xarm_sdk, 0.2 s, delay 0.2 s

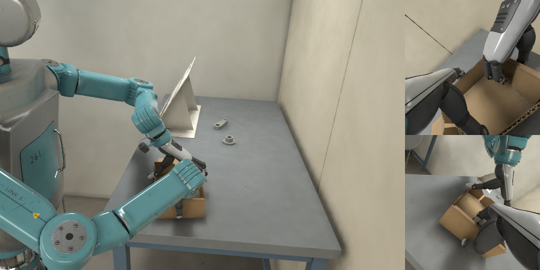R 515 -14 24, 0 10 -100, -5 99 10, 28, tips 16 27 124, 21 70 125, 4 70 125. L 501 93 50, -7 -1 -100, -99 -9 7, 96, tips 15 37 106, 21 -130 107, 4 -130 109. Base. Camera 550 -788 618, 2 91 -42, 100 0 5
right.set_servo_cartesian([514.7, -13.8, 24.3, 174.3, 0.1, -176.9])
right.set_gripper_position(250)
right.move_thumb(15.7, 26.9, 123.7)
right.move_index(21.2, 69.7, 124.9)
right.move_middle(4.3, 70.5, 124.7)
left.set_servo_cartesian([500.9, 93.4, 49.6, 176.1, -0.2, -84.5])
left.set_gripper_position(850)
left.move_thumb(15.2, 36.7, 106.1)
left.move_index(21.4, -130.3, 106.8)
left.move_middle(3.5, -129.5, 108.7)
base.move(0.0, 0.0, 0.0)

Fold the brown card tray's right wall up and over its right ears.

right.set_servo_cartesian([515.8, -18.5, 22.4, 167.1, 0.2, -175.1])
right.set_gripper_position(66)
right.move_thumb(15.8, 34.8, 122.6)
right.move_index(21.2, 62.8, 124.0)
right.move_middle(4.3, 64.5, 123.9)
left.set_servo_cartesian([501.0, 93.6, 49.0, 176.2, -0.2, -84.6])
left.move_thumb(15.0, 36.7, 106.1)
left.move_index(21.2, -129.2, 107.9)
left.move_middle(3.6, -129.5, 108.8)
